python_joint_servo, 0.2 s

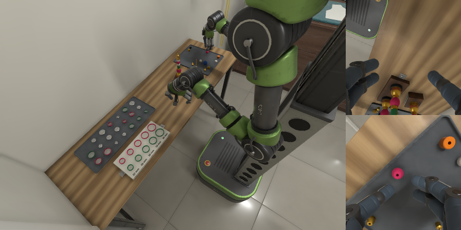R joints 19 1 104 -12 -67 -161, 501 -390 881, 1 1 -100, -80 60 0, 25, tips 0 -22 146, 12 20 147, -12 20 147. L joints -12 -25 135 -11 -69 -140, 376 144 936, 10 -25 -96, 93 37 0, 71, tips 0 45 145, 12 -43 146, -12 -43 147. Torso joints 683. Base. Camera 29 603 1629, 38 -42 -82, -82 -57 -8
right.servo_j([0.338, 0.015, 1.824, -0.207, -1.169, -2.812])
right.gripper.move(0.025)
right.move_thumb(0.000, -0.022, 0.146)
right.move_index(0.012, 0.020, 0.147)
right.move_middle(-0.012, 0.020, 0.147)
left.servo_j([-0.217, -0.434, 2.355, -0.200, -1.201, -2.446])
left.gripper.move(0.071)
left.move_thumb(0.000, 0.045, 0.145)
left.move_index(0.012, -0.043, 0.146)
left.move_middle(-0.012, -0.043, 0.147)
torso.move(0.683)
base.move(0.000, 0.000, 0.000)

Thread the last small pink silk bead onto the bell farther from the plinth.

right.servo_j([0.369, 0.029, 1.766, -0.213, -1.120, -2.805])
right.move_thumb(0.000, -0.021, 0.146)
left.servo_j([-0.217, -0.435, 2.356, -0.200, -1.201, -2.446])
left.gripper.move(0.072)
